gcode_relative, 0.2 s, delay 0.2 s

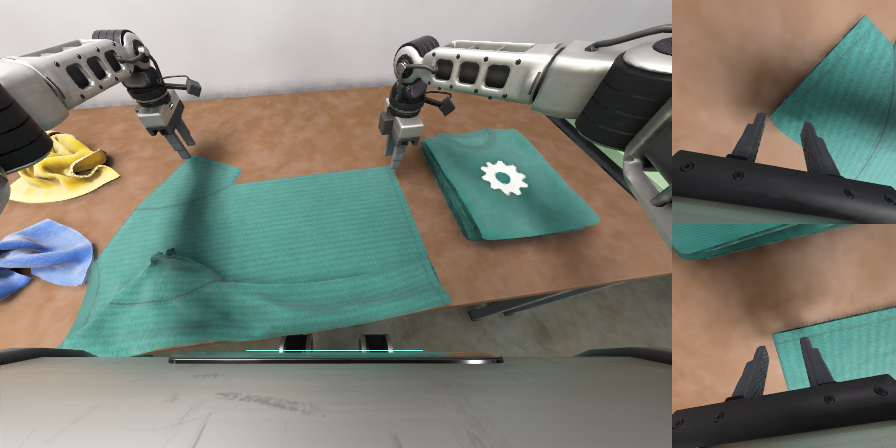R 551 -141 843, -3 0 -100, -99 -16 3, 39. L 588 388 844, -3 -1 -100, -99 -14 3, 44. Base. Head 0 58. Camera 109 0 1232, 53 0 -85, 0 -100 0

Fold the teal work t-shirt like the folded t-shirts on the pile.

T1 G91 G1 X0.4 Y-0.1 Z-1.3
T2 G91 G1 X0.1 Y-0.1 Z-1.3
